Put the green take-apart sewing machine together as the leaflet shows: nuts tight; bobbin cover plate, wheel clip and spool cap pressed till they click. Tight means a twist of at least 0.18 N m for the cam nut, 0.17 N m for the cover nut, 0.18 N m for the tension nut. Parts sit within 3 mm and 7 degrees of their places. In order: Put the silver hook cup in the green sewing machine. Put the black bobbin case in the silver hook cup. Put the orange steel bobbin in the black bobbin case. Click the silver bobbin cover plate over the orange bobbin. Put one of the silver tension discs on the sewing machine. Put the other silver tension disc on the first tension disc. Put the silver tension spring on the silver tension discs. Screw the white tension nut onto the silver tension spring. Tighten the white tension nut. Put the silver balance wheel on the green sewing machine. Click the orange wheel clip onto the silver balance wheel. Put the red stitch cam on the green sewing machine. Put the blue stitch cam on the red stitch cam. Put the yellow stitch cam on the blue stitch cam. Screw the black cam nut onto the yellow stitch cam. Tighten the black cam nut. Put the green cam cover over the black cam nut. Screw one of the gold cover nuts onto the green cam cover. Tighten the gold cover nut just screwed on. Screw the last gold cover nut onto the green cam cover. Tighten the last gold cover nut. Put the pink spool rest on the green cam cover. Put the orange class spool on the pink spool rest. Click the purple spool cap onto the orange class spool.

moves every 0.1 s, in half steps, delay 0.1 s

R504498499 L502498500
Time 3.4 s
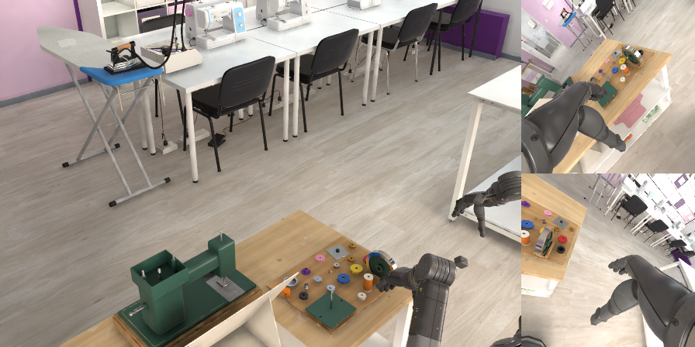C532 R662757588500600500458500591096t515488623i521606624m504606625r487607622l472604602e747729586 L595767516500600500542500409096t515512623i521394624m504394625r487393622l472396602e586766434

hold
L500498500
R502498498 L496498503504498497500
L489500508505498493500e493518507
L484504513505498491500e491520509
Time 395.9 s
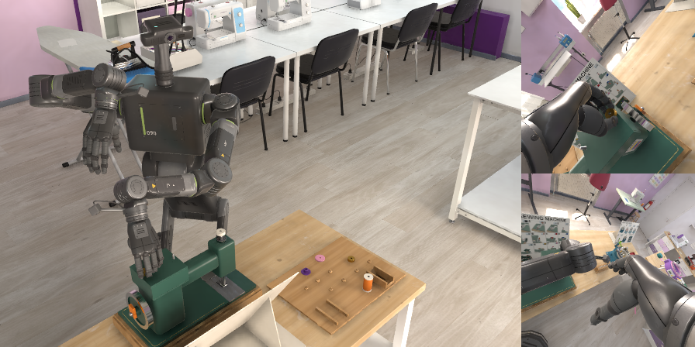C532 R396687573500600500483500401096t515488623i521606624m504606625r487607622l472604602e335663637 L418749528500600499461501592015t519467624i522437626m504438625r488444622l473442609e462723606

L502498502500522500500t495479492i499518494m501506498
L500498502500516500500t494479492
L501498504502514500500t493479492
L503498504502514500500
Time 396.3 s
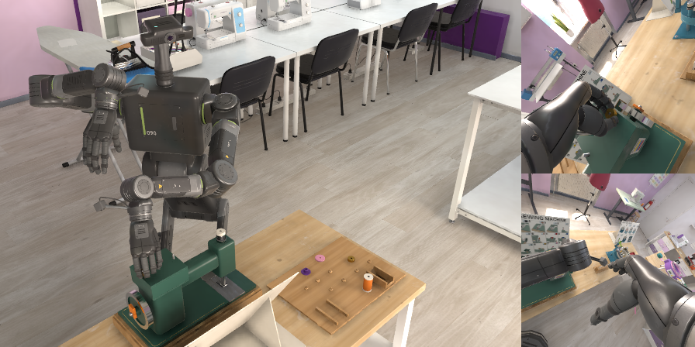C532 R396687573500600500483500401096t515488623i521606624m504606625r487607622l472604602e335663637 L418749528500600499478501598015t519468624i522437626m504439625r488444622l473442609e466725606

L502498502500516500500
L500498502500516500500t492480493
L501498504500514500500
L501498504500514502500t491480492i498517494m500504498
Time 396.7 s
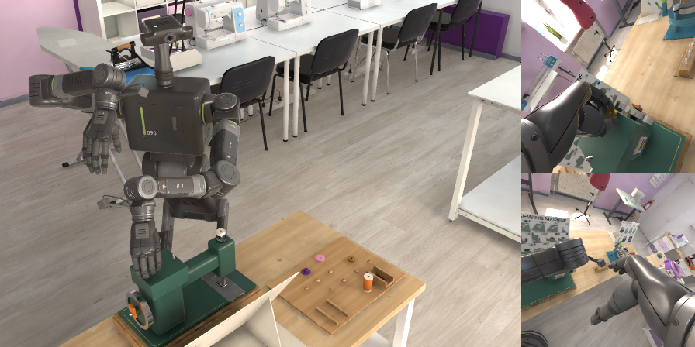C532 R396687573500600500483500401096t515488623i521606624m504606625r487607622l472604602e335663637 L419748528500600500487500599016t519468624i522436626m504439625r488444622l473442609e468725607

L501498504500516502500
L501498504500516500500t491481493
L498498502500516500500t495481493i500518494
L498498502500524500500
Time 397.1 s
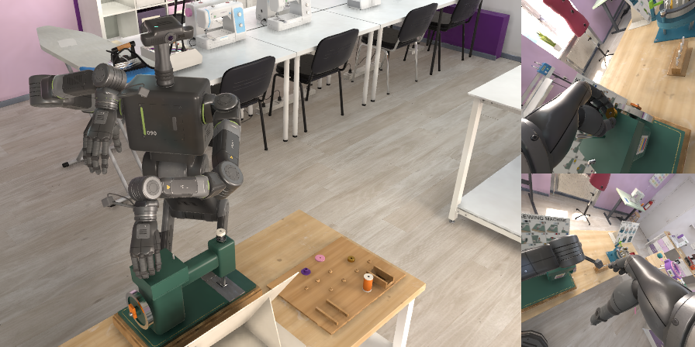C532 R396687573500600500483500401096t515488623i521606624m504606625r487607622l472604602e335663637 L419749528500600500497500600015t514468624i520436626m504439625r488444622l473442609e471726607

L499498504500534500500
L499498504500540500500
L501498504500540500500
L501498504500532500500
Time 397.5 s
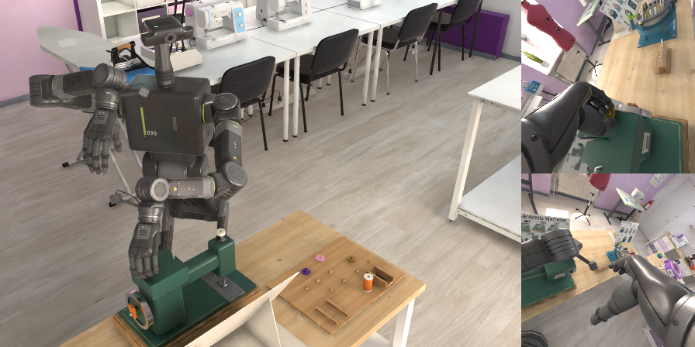C532 R396687573500600500483500401096t515488623i521606624m504606625r487607622l472604602e335663637 L419749528500600500519500598015t514467624i523436626m503440625r488444622l473442609e474727607

L500498502500522500500
L498496502500516500500t496481493i498519493
L498496502500516500500
L498498502500516500500
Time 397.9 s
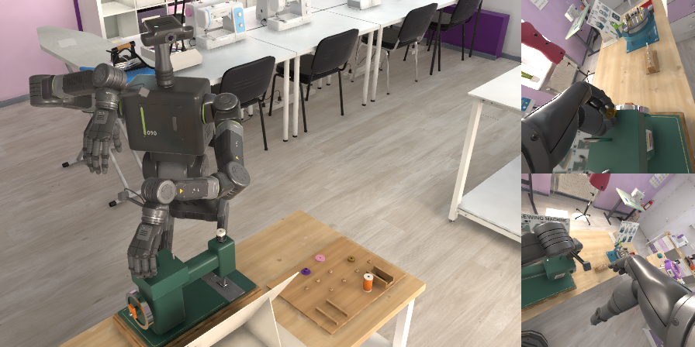C532 R396687573500600500483500401096t515488623i521606624m504606625r487607622l472604602e335663637 L419749528500600500533500594014t516467624i523436626m503440624r488444622l473442609e476727607

L498498502500498500500
hold
hold
hold
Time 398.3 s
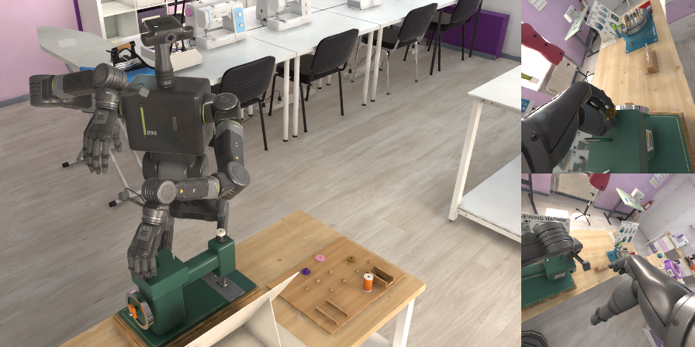C532 R396687573500600500483500401096t515488623i521606624m504606625r487607622l472604602e335663637 L419749528500600500533500594014t516468624i523436626m503440624r488444622l473442609e476727607

hold
Lt495485495i498515495m501502500
Lt498494499i499506499m500501500
Lt500501500i500499500m500499500
Lt500501500i500499500r500498500l500498500
L499498504t499502500i500499500m500498500r500497500l500497500
Lt499502500i500498500m500497500r500496500l500496500
Lt499505500i500495499m500494500r500494500l500494500
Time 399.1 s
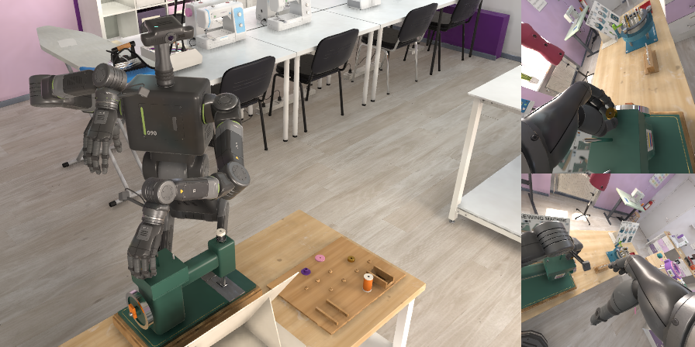C532 R396687573500600500483500401096t515488623i521606624m504606625r487607622l472604602e335663637 L419749528500600500533500594018t517470624i523434627m503439625r488442622l473440609e476727607

Lt499507500i499493499m501490500r500488500l500489500
Lt499505500i499496499m501490500r500491500l500491500
Lm501495501r500493500l500493500
Li499501500m500500501
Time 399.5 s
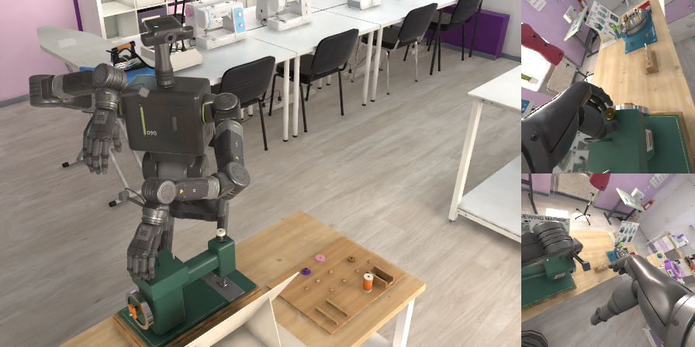C532 R396687573500600500483500401096t515488623i521606624m504606625r487607622l472604602e335663637 L419749528500600500534500594032t515476624i522428626m504430625r488432622l473430609e476727607

Li499501500
hold
L500496502
hold
L500492502
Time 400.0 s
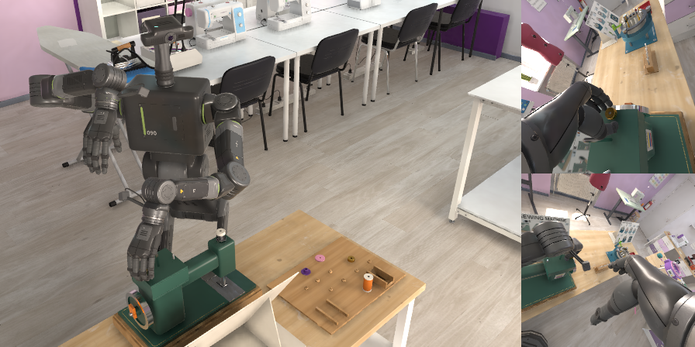C532 R396687573500600500483500401096t515488623i521606624m504606625r487607622l472604602e335663637 L419748528500600500534500594032t515477624i521429626m504430626r488429622l473427609e476727607

L498488502
L498482502
L499478504
L500476502
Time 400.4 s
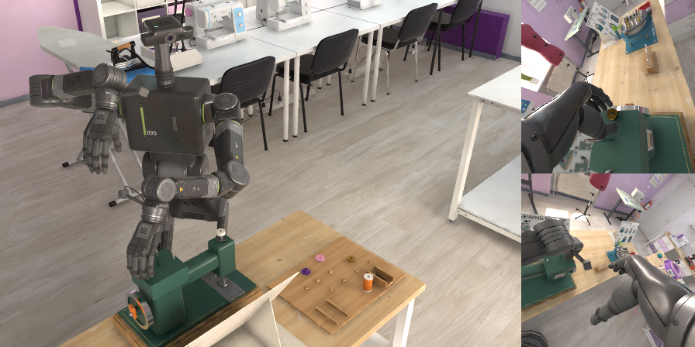C532 R396687573500600500483500401096t515488623i521606624m504606625r487607622l472604602e335663637 L419746528500600500534500594032t515477624i521429626m504430626r488429622l473427609e476726607

L500478502
L500484502
hold
hold
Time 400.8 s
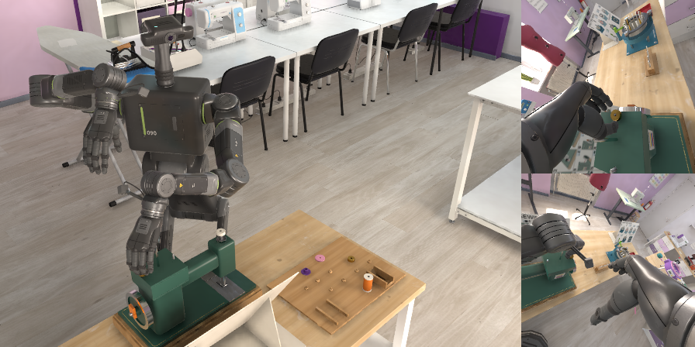C532 R396687573500600500483500401096t515488623i521606624m504606625r487607622l472604602e335663637 L419743528500600500534500594032t515477624i521429626m504430626r488429622l473427609e475724606

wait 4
L501498504
L503500504
hold
L500498502
hold
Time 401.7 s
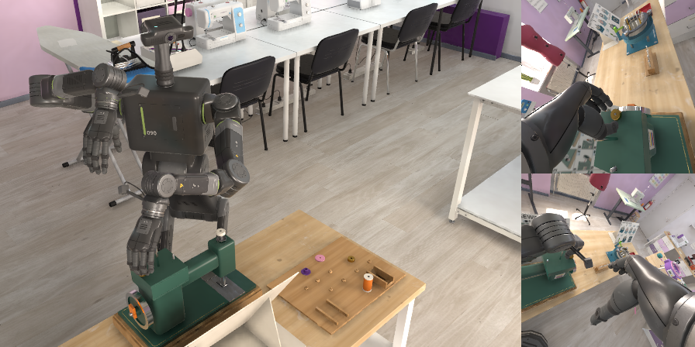C532 R396687573500600500483500401096t515488623i521606624m504606625r487607622l472604602e335663637 L419743528500600500534500594032t515477624i521429626m504430626r488429622l473427609e476724606

hold
R499482504496500501500
R501464504492502499500
R501442506488502500500
R503428506486502500500
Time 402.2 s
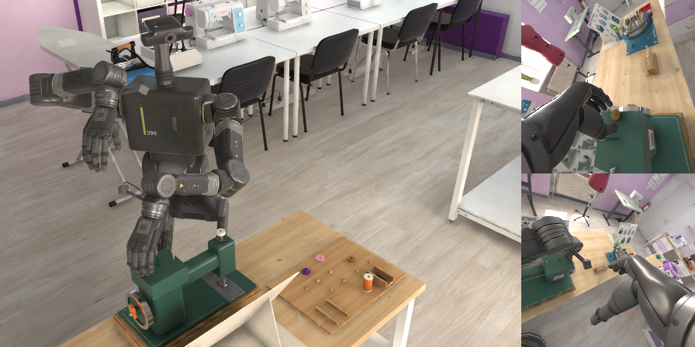C532 R396684573500600498483498402096t515488623i521606624m504606625r487607622l472604602e335662638 L419743528500600500534500594032t515477624i521429626m504430626r488429622l473427609e476724606

R501414504490502500500
R500406502
R498408500506498499500
R498420500512496500500
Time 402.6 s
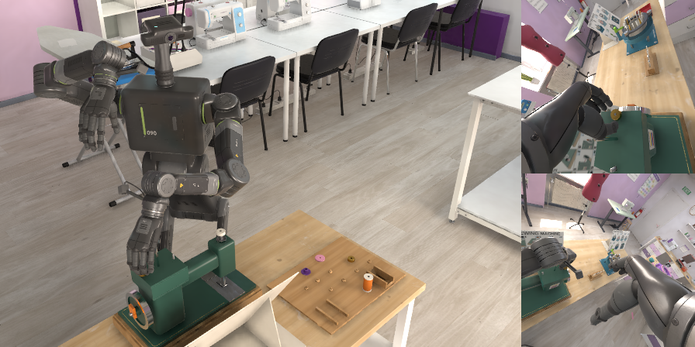C532 R396668573501600491481491402096t515488623i521606624m504606625r487607622l472604602e340655641 L419743528500600500534500594032t515477624i521429626m504430626r488429622l473427609e476724606

R498440502512498500500
R499458504510500500500
R497476505
hold
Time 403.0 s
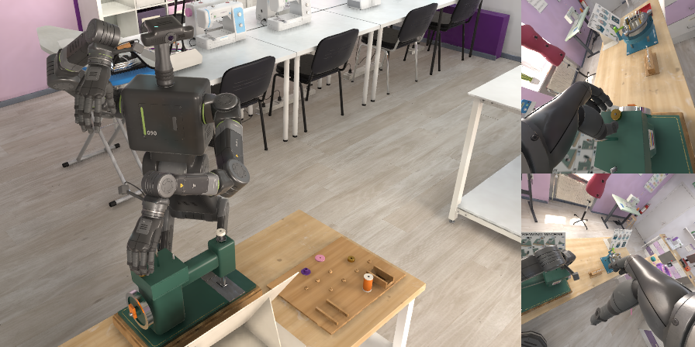C532 R396656573501600499483500402096t515488623i521606624m504606625r487607622l472604602e350649643 L419743528500600500534500594032t515477624i521429626m504430626r488429622l473427609e475724606

hold
hold
hold
hold
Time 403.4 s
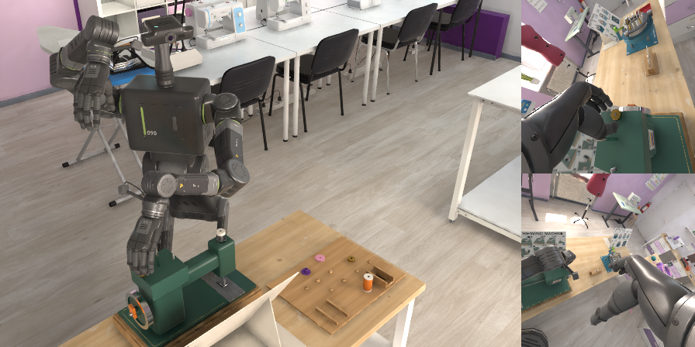C532 R396655573501600500483500402096t515488623i521606624m504606625r487607622l472604602e352649643 L419743528500600500534500594032t515477624i521429626m504430626r488429622l473427609e475724606

R499496504
hold
hold
hold
R499498504 B499500501
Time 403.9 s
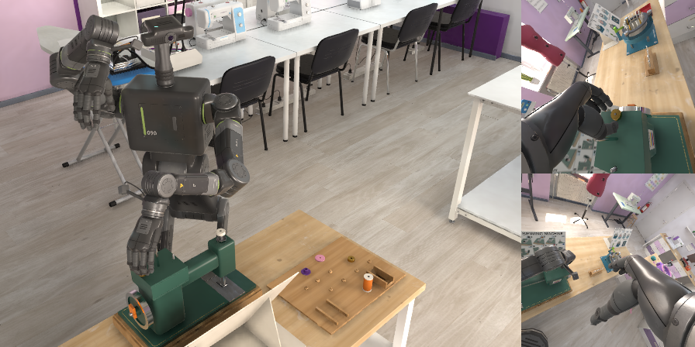C532 R396654573501600500483500402096t515488623i521606624m504606625r487607622l472604602e352649643 L419743528500600500534500594032t515477624i521429626m504430626r488429622l473427609e476724606

B494502511
B485503527
B477505539
B477505538
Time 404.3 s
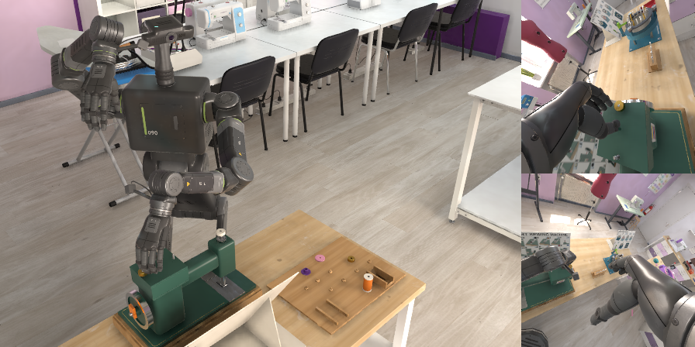C532 R402655575501600501487501401096t515488623i521606624m504606625r487607622l472604602e354649644 L427744532500600500529500596031t523475624i521429626m504430626r488429622l473427609e479724611

Lt494501500 B485504525
hold
hold
hold
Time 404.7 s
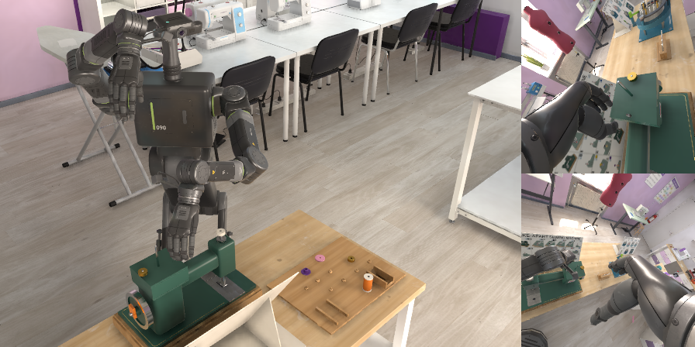C532 R415654583500600499494499400096t515488623i521606624m504606625r487607622l472604602e362649646 L443742540499600499523501597032t515477624i521429626m504430626r488429622l473427609e489724623

hold
hold
hold
hold
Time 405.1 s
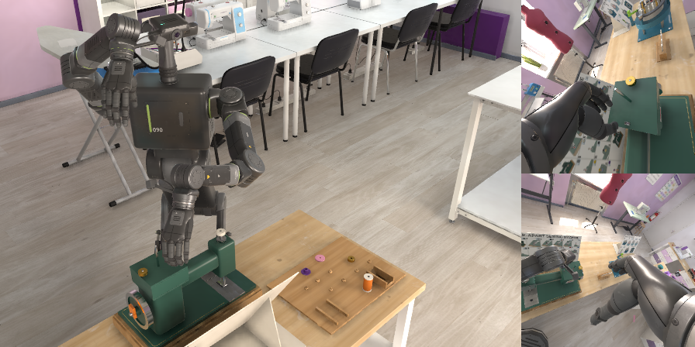C532 R412655580501600500493501400096t515488623i521606624m504606625r487607622l472604602e361649645 L440743538500600500523500597033t515477624i521429626m504430626r488429622l473427609e488724622

hold
hold
hold
hold
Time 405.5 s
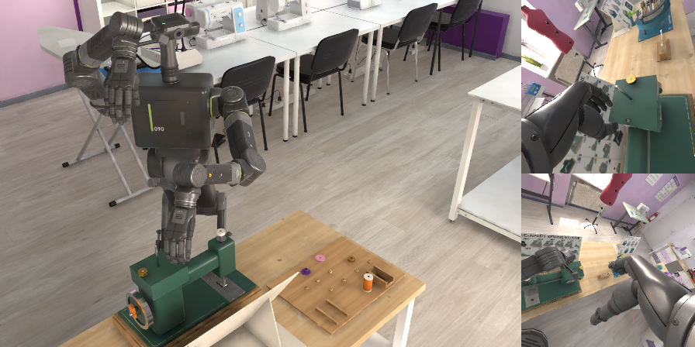C532 R413654580500600500493500400096t515488623i521606624m504606625r487607622l472604602e361649645 L441743538500600500523500597033t515477624i521429626m504430626r488429622l473427609e488724622

Lt500501500i500498500
Lt500509502i501489502m500493501r500506497l500502499
Lt500522501i502476501m501481501r501520484l503516494
Lt501528500i502473500m502472501r502530464l506531478
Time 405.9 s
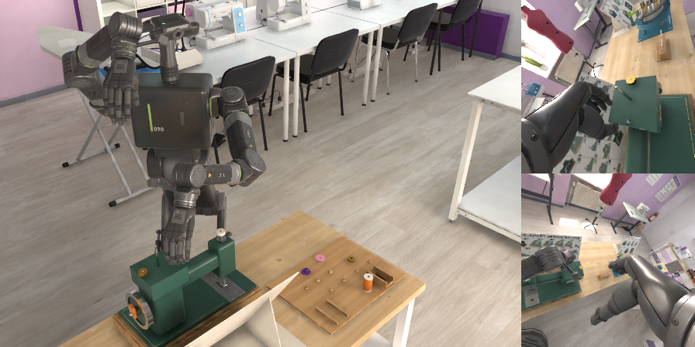C532 R413654581500600500493500400096t515488623i521606624m504606625r487607622l472604602e361649645 L441743538500600500523500597042t514482626i521423627m504426626r488433620l473429609e488724622

Lt501527497i502477497m502472499r502523455l506531461
Li501487497m502481498r501511464l502516460
Lr501501479l500504474
Ll500500491
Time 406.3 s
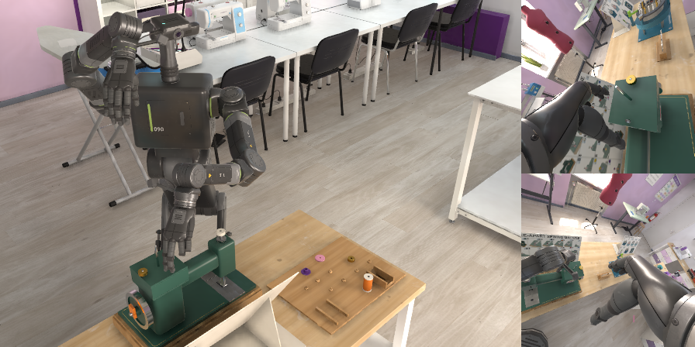C532 R413654580500600500493500400096t515488623i521606624m504606625r487607622l472604602e361649645 L441743538500600500523500597096t515511623i524396625m506395626r490461572l478462567e488724622

Li500501501m500501500r500499496l501500495
L507494509t500495501i500509501m500506500
L519488519500498502500t500489501i500515501m500512500
L536482535501496504500t500488501i500512500m500512500
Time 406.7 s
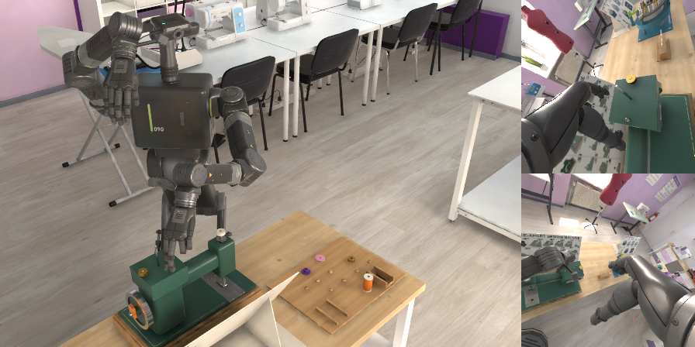C532 R413654580500600500493500400096t515488623i521606624m504606625r487607622l472604602e361649645 L442743539500600500523500597096t515510624i524401626m506398625r490460566l479461560e489724622

L552478549499494506500t500487500i500510499m500512500
L568476560499494508500t500488500i500511500m500512500
L581474566502492512500t500487500i500512500m500512500
L590474573502490514500t500487500i500513500m500512500
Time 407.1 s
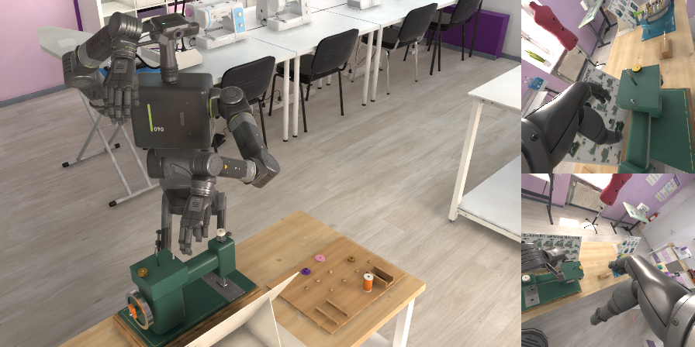C532 R413654581501600500493500400096t515488623i521606624m504606625r487607622l472604602e361649645 L453739549495600499519502598064t515494624i524416625m506413625r490460566l479461560e500728626

L594478574502490514500t500488500i500511500m500512500
L594484574502490512500t500490500i500505500m500507500
L596488572504488512500t500498500i500503500m500505500
L598494572504486514500t500498500m500503500
